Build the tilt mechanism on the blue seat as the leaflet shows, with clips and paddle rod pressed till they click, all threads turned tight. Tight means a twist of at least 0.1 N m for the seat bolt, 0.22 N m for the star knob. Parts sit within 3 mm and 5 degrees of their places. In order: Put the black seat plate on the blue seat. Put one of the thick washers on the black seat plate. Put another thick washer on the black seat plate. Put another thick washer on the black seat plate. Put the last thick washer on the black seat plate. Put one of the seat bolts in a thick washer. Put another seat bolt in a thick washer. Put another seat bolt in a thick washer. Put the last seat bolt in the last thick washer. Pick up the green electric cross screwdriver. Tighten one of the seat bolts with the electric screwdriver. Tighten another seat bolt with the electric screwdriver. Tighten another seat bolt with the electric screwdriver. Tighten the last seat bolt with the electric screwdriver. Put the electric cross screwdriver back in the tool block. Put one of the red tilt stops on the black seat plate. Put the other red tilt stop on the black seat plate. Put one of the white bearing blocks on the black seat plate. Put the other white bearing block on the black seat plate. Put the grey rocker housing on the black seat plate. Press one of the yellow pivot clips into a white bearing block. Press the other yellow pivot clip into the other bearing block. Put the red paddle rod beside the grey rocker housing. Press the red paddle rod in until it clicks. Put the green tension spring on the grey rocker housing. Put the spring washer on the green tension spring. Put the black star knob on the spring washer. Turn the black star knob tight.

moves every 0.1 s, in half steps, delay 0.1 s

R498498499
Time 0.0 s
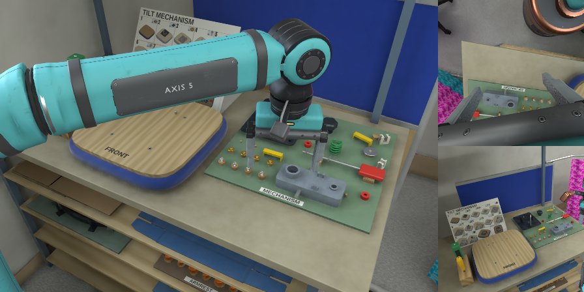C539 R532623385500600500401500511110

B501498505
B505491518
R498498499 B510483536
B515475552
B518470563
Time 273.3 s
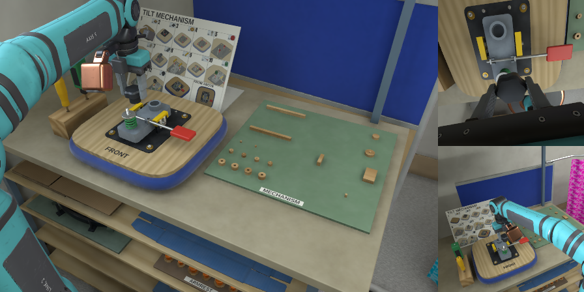C539 R442636473501600500592499460051

hold
hold
R495500497
hold
R499498497
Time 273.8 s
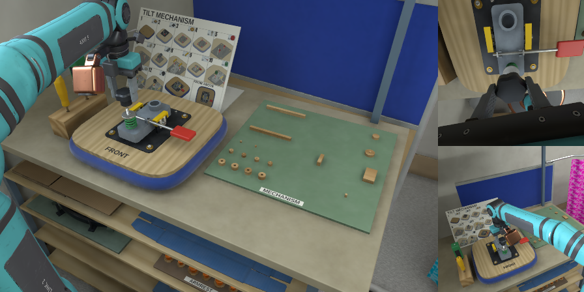C539 R438637473500600500593500463051

hold
hold
hold
hold
R501500498
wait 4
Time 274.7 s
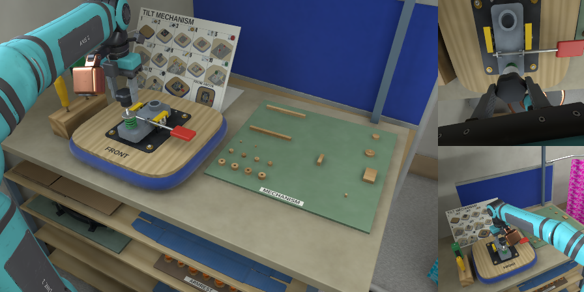C539 R438638473500600500593500463051

R499500497
R497506496
R497514496
R497522496
R499526497
R499528497500502500500
R501524498
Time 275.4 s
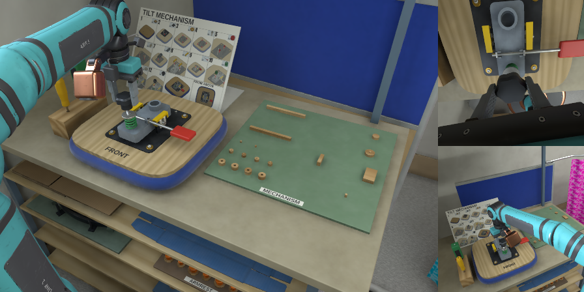C539 R438641472500600500593500463051

R501518498
R501510498
R499504497
hold
hold
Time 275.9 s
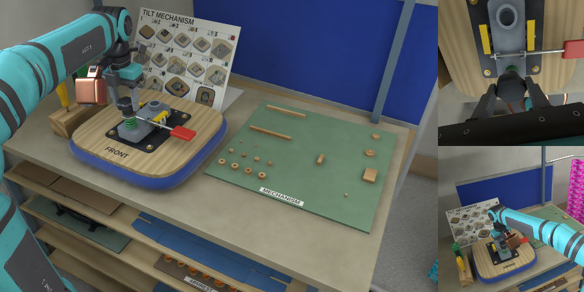C539 R438645472500600500593500463051

hold
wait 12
R499500497500546500500
R499500497500592500500
R499500497500632500500
R499500497500650500500
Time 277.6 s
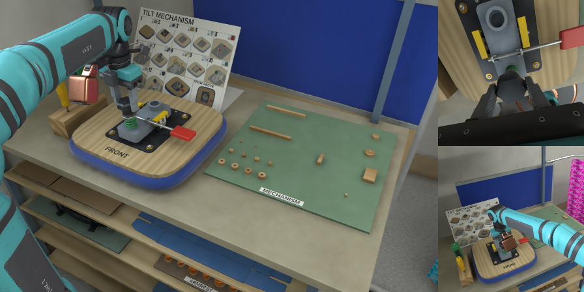C539 R438645472500600500574500433051

R499500497500656500500
R499500497500656500500
R499500497500656500500
R499500497500656500500
R499500497500658500500
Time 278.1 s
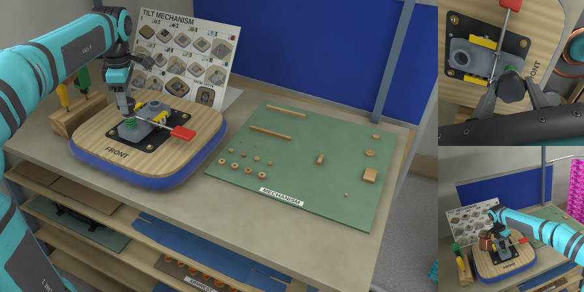C539 R438645473500600500491500400051

R499500497500658500500
R499500497500658500500
R499500497500658500500
R499500497500658500500
R499500497500658500500
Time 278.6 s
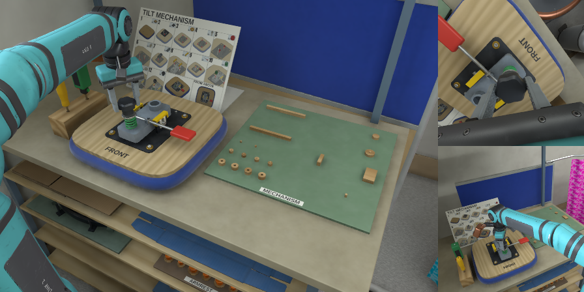C539 R438645473500600500405500469051

R499500497500656500500
R499500497500656500500
R499500497500656500500
R499498497500658500500
R499498497500658500500
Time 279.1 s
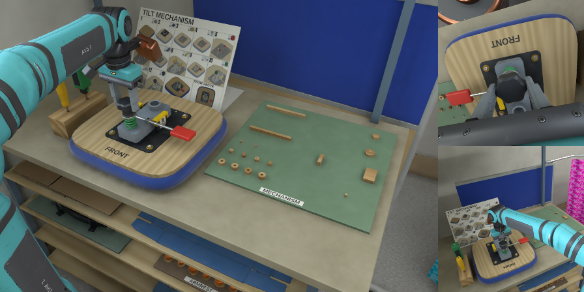C539 R438645473500600500425500567051

R499498497500656500500
R499498497500656500500
R499498497500656500500
R499498497500656500500
R499498497500656500500
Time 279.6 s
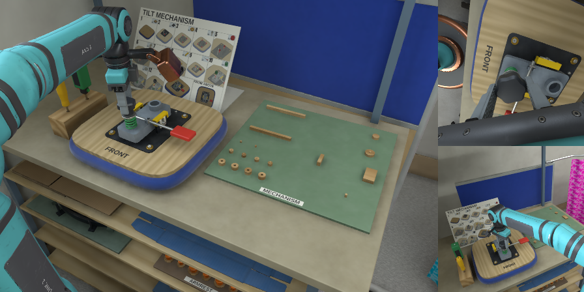C539 R438645472500600500520500598051

R499498497500656500500
R499498497500656500500
R499498497500656500500
R499498497500648500500
R499498497500608500500
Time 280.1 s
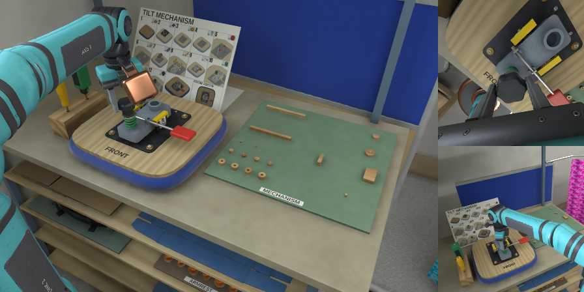C539 R438645472500600500595500532051

R499498497500564500500
hold
hold
hold
hold
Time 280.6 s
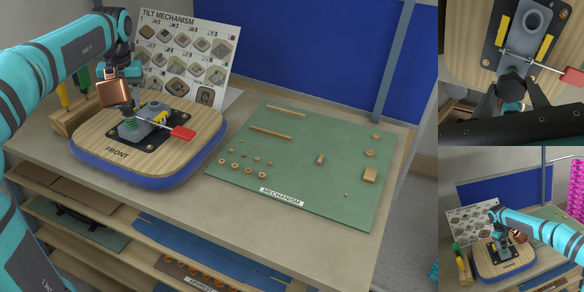C539 R438645472500600500600500505051

R499498497500502500510
R499498497500502500508
hold
hold
R499498497500492500500
R499498497500454500500
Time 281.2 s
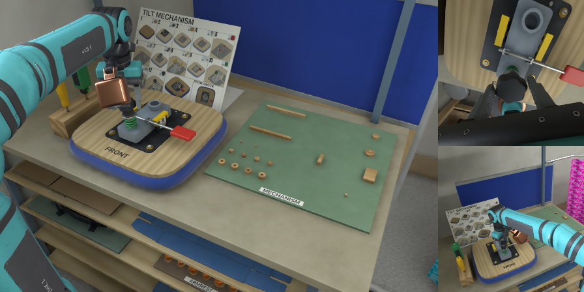C539 R438645472500600500600500504059

R499498497500408500500
R500498500500370500500
R500498500500352500500
R500498500500346500500
R499498497502344501500
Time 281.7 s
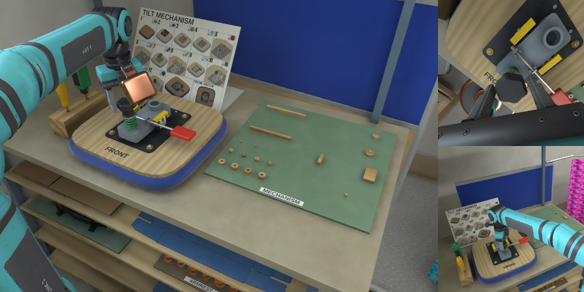C539 R438645473500600499576500565059

R499498497502344501500
R499498497502344501500
R499498497503344499500
R499498497501344498500
R499498497501344498500
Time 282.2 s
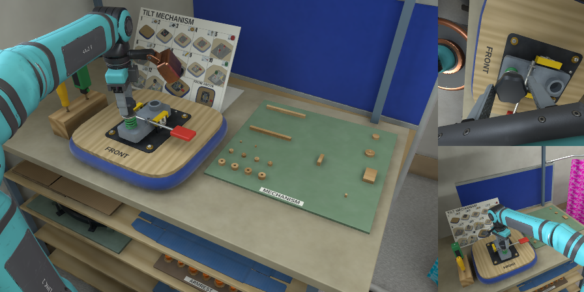C539 R438645473500600500482500598059

R499496497500344500500
R501498498502344501500
R501498498502344501500
R499498497502344501500
R499498497500344500500
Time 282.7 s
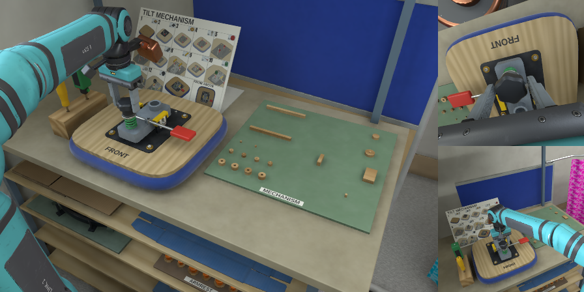C539 R438645472500600500406500534059

R499498497500344500500
R501498498500344500500
R501498498499344502500
R499496497499344502500
R499498497499344502500
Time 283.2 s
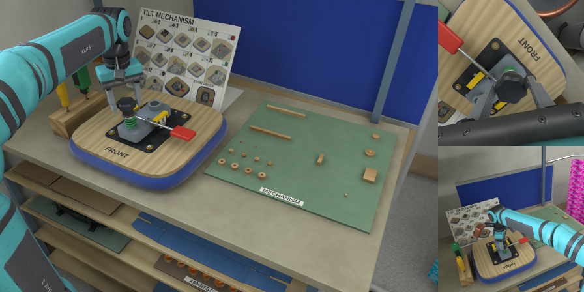C539 R438645472501600500424500435059

R499498497500344500500
R499498497500344500500
R500498500500344500500
R500498500500344500500
R500498500500344500500
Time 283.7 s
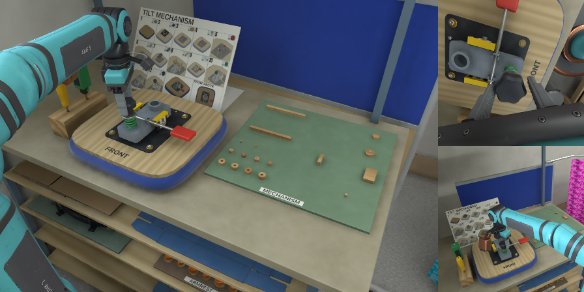C539 R438645472500600500518500402059

R499498497500344500500
R499498497498350499500
R499498497498390499500
R499498497498436499500
hold
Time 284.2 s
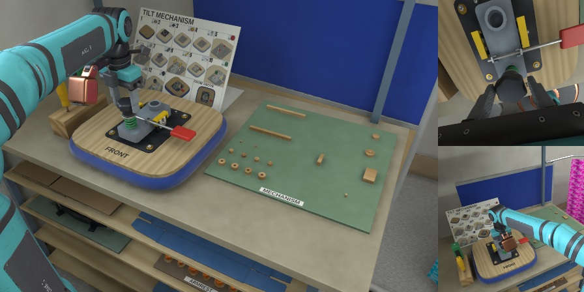C539 R438645472500600500590500457059

R499496497500492500500
hold
hold
hold
R501498498500500500489
hold
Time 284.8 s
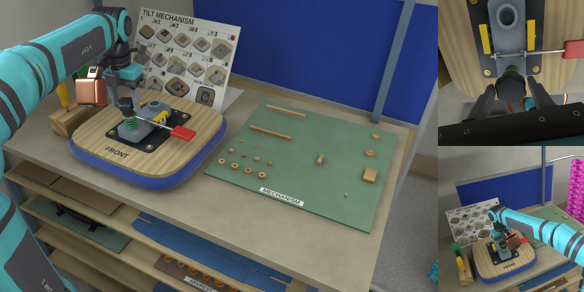C539 R438645472500600500593500463059

hold
hold
R499498497500508500500
R499498497500546500496
R499498497500592500500
R499498497500628500500
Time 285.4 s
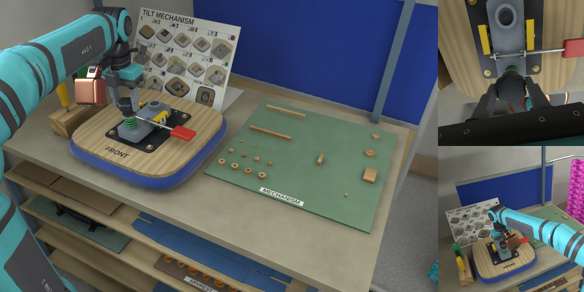C539 R438645472500600500588500453051

R501498498500646500500
R501498498500652500500
R501498498500656500500
R501498498500656500500
R501498498500656500500
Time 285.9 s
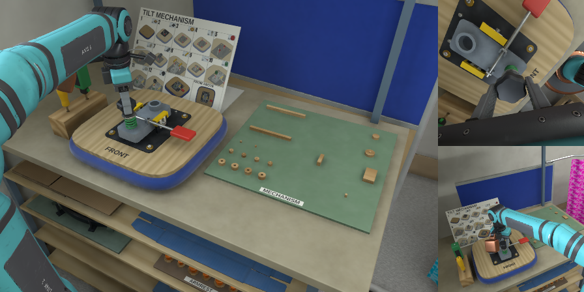C539 R438645473500600500511500401051

R499498497500656500500
R499498497500656500500
R500498496500658500500
R500498496500658500500
R500498496500656500500
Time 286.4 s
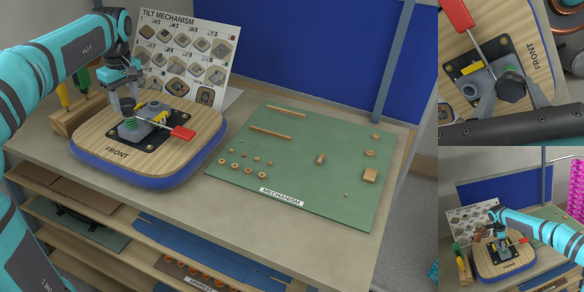C539 R438645473500600500419500441051

R500498496500656500500
R500498496500656500500
R500498496500656500500
R500498496500656500500
R499498497500656500500
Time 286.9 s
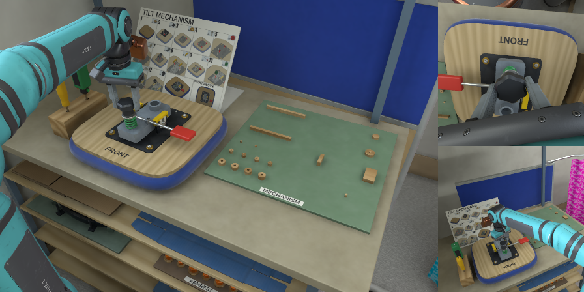C539 R438645473500600500408500540051

R497498496500656500500
R497498496500656500500
R497498496500656500500
R497498496500656500500
R499498497500656500500
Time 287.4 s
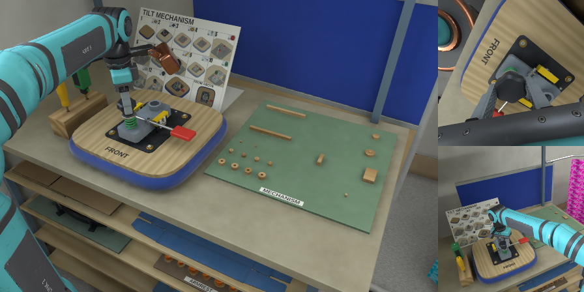C539 R438645473500600500489500599051

R499498497500658500500
R499496497500658500500
R499496497500656500500
R499496497500656500500
R498496499500648500500
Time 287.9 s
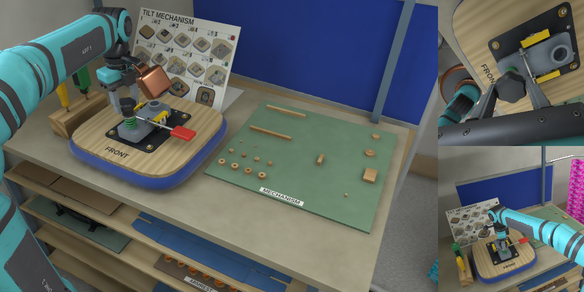C539 R438645472500600500581500559051

R498496499500610500500
R498496499500564500500
hold
hold
hold
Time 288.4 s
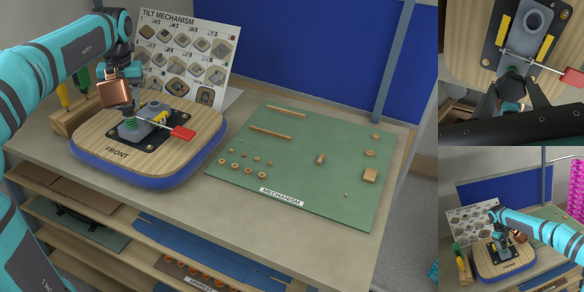C539 R438645472500600500600500505051

hold
R499496497500500500510
R499496497500500500508
R499498497500492500500
R499498497500454500500
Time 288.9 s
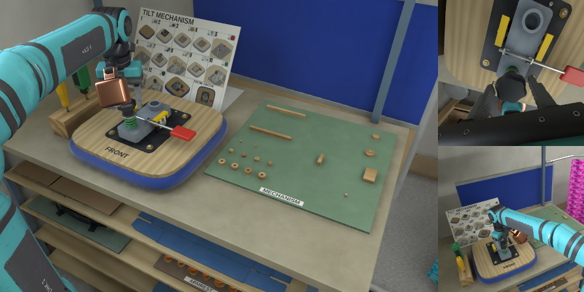C539 R438645472500600500600500504059

R501498498500408500500
R501498498500370500500
R501498498500352500500
R499498497500346500500
R499498497500344500500
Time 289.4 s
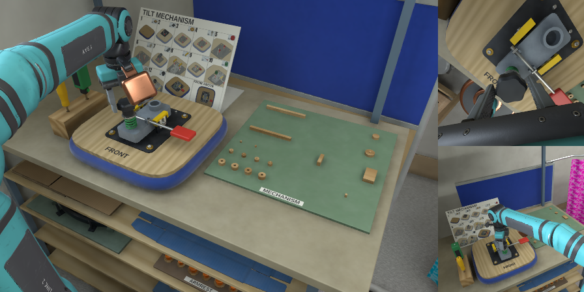C539 R438645472500600500582500557059

R499498497502344501500
R498498499502344501500
R499498497502344501500
R499498497503344499500
R499498497503344499500
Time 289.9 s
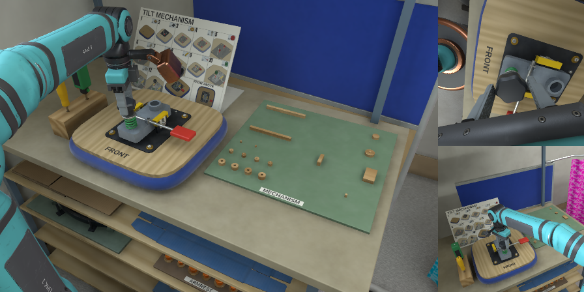C539 R438645472500600499482501598059

R499498497503344499500
R499498497500344500500
R501498498500344500500
R501498498500344500500
R501496498502344501500
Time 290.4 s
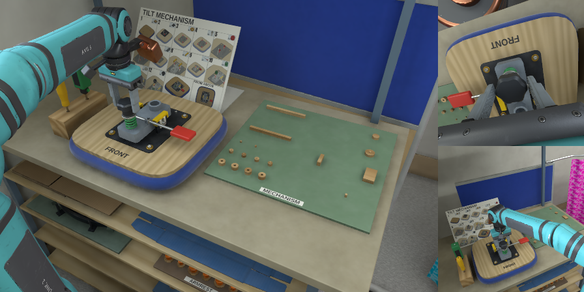C539 R438645472500600500410501543059

R499496497502344501500
R499498497500344500500
R498498499500344500500
R498498499500344500500
R501498498499344502500
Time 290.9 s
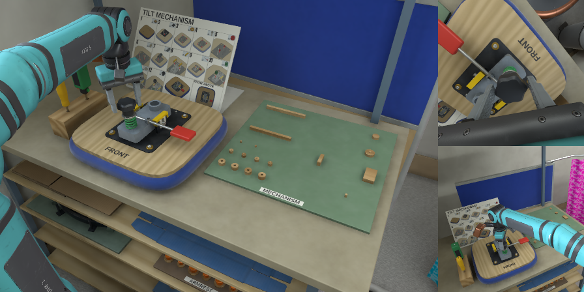C539 R438645472501600500424501435059

R501498498499344502500
R501498498500344500500
R498498499500344500500
R499498497500344500500
R499498497498344499500
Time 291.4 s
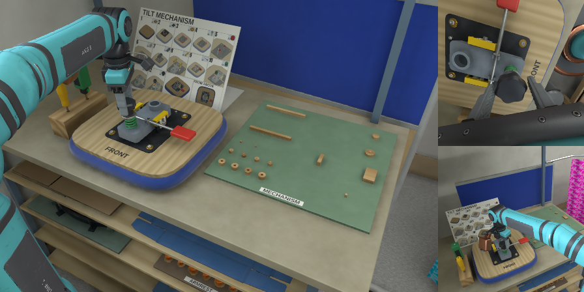C539 R438645472500600501518501402059

R499498497498344499500
R499498497498350499500
R499498497500390500500
R501498498500436500500
hold
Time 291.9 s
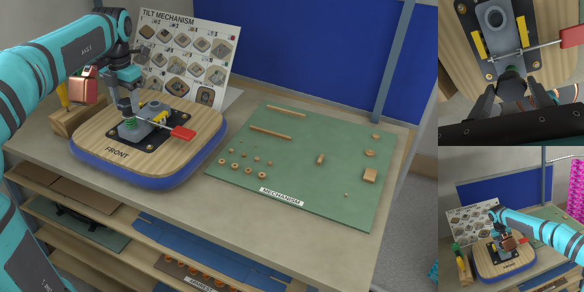C539 R438645472500600500588500452059

hold
R498498499
hold
hold
hold
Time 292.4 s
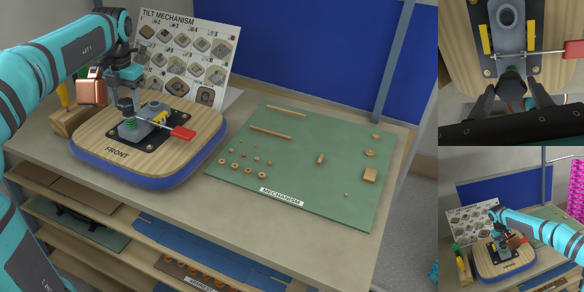C539 R438645472500600500593500463059

R499498497500500500489
hold
hold
hold
R499498497500524500497
R499498497500568500500
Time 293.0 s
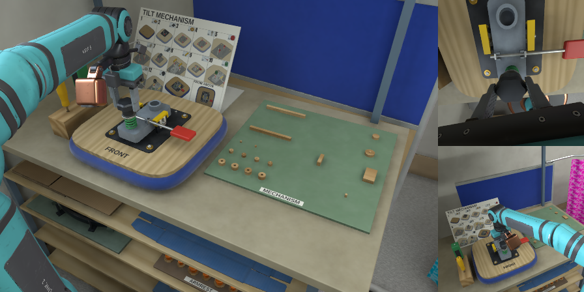C539 R438645472500600500592500461050

R499498497500612500500
R499498497500640500500
R499496497500652500500
R499496497500656500500
R499496497500656500500
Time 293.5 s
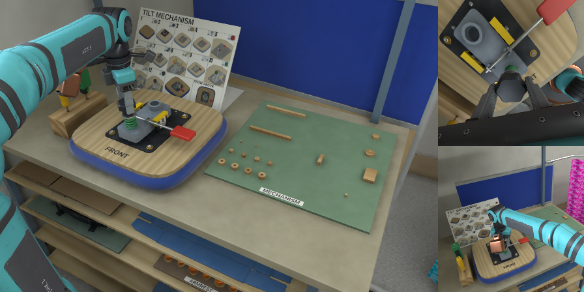C539 R438645472500600500531500405050

R499496497500656500500
R499496497500656500500
R499496497500656500500
R499496497500656500500
R499496497500656500500
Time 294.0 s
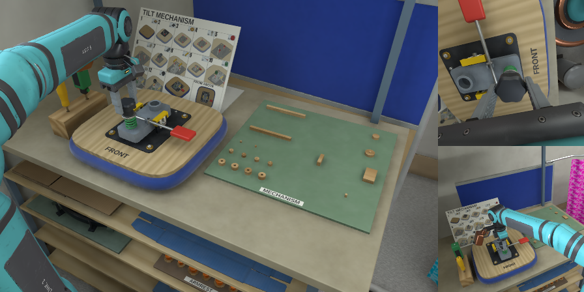C539 R438645473500600500433500425050

R499496497500656500500
R499496497500656500500
R499496497500656500500
R499496497500658500500
R499496497500658500500
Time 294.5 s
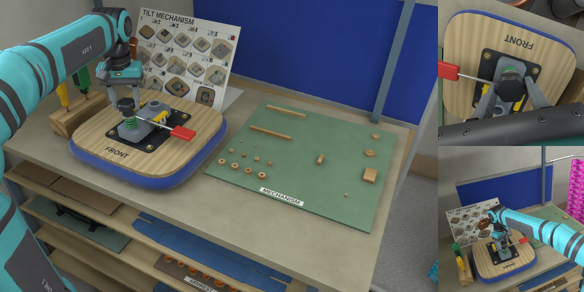C539 R438645473500600500402500520050

R499496497500656500500
R499496497500656500500
R499496497500656500500
R499496497500656500500
R499496497500656500500
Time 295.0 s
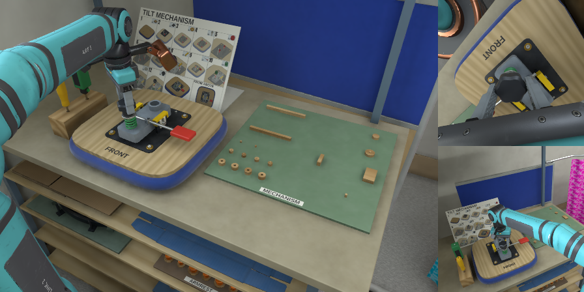C539 R438645473500600500469500595050

R499496497500656500500
R499496497500656500500
R499496497500656500500
R499496497500656500500
R499496497500656500500
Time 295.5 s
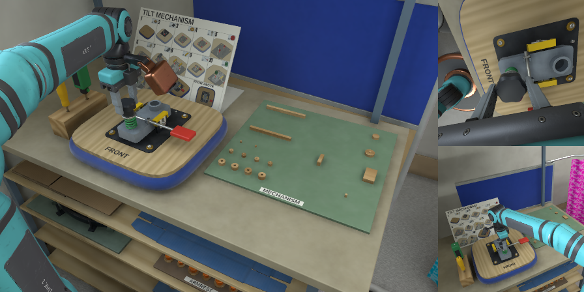C539 R438645472500600500558500581050

R499496497500656500500
R499494497500632500500
R499494497500588500500
hold
hold
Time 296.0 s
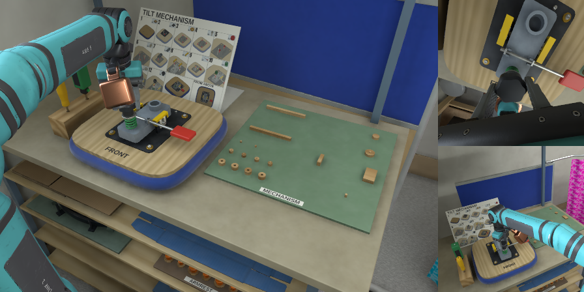C539 R438645472500600500600500506050

hold
hold
hold
R499494497500500500509
hold
hold
